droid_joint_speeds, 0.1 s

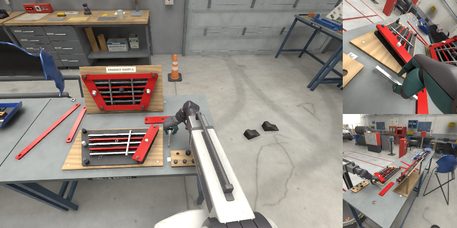R joints -4 82 68 37 -79 -89, 584 146 44, 0 0 -100, 8 100 0, 7, tips 15 29 122, 15 66 123, 6 36 87, -9 31 78, -18 32 70. Torso joints 695. Base. Head -3 47. Camera 33 167 803, 68 -4 -73, -5 -100 0

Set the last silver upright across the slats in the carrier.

[0.00, -0.05, -0.005, 0.00, 0.07, 0.00, 0.93, 0.000, 0.000, 0.000, 0.000, 0.000, 0.000, 0.000, 0.000, 0.000, 0.000, 0.000, 0.000, 0.000, 0.000, 0.000, -0.001, 0.000, 0.000, 0.00, 0.00, 0.00]
